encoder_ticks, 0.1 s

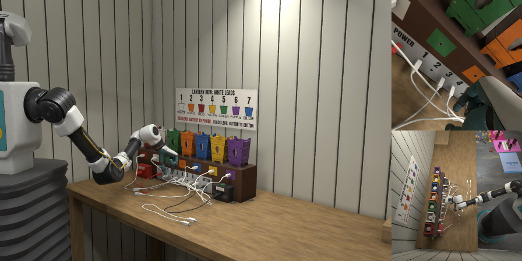R joints 27 17 85 -8 -86 26, 536 -419 93, -11 -10 -99, 82 -57 -3, 11, tips 15 29 125, 15 66 126, 6 43 74, -10 40 66, -21 39 60. Torso joints 415. Base. Camera -1029 -895 530, 97 21 -14, 21 -98 0
2360,2240,3020,1953,1073,2345,11,15,29,125,15,66,126,6,43,74,-10,40,66,-21,39,60,415,0,0,2048

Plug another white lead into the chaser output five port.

2267,2320,3154,2171,1091,2359,11,15,28,125,15,66,126,6,43,74,-10,41,66,-21,39,60,415,0,0,2048
